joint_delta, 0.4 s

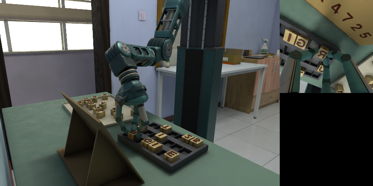R joints -10 30 67 39 -85 105, 546 156 43, 2 1 -100, -8 -100 -1, 19, tips 0 -33 153, 9 5 153, -9 5 152. Torso joints 701. Base. Camera 960 600 332, -69 -68 -27, -70 71 1

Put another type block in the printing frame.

R500499496500504497485t500503497i499500498m500500498 B500500500
